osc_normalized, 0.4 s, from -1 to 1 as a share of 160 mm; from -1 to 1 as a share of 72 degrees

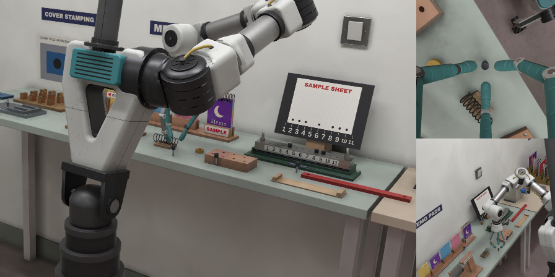R 425 59 61, 0 0 -100, -46 89 0, 29, tips 0 -21 199, 18 11 199, -18 11 199. Base. Camera -949 -852 530, 83 48 -27, 52 -85 7

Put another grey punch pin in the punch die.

[0.003, -0.010, -0.117, 0.000, 0.000, 0.000, 0.78, 0.000, 0.002, 0.009, 0.009, 0.000, 0.006, -0.006, 0.006, 0.006, 0.000, 0.000, 0.000]
